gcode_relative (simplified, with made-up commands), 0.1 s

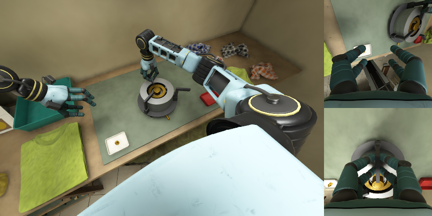R 583 -271 154, 0 0 -100, -11 -99 0, 3, tips 19 -10 130, 19 9 131, -19 9 130, -19 -10 130. L 488 76 266, -5 -47 -88, -10 -88 47, 52, tips 19 34 131, 19 -34 131, -19 -34 131, -19 34 131. Base. Head -34 59. Camera 111 -38 665, 42 -29 -86, -56 -83 0

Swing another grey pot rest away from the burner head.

T1 G91 G1 X-0.6 Y0.5 Z10.9 A0.0 B0.0 C0.0 S0.0
T2 G91 G1 X0.0 Y0.0 Z0.0 A0.0 B0.0 C0.0 S52.6
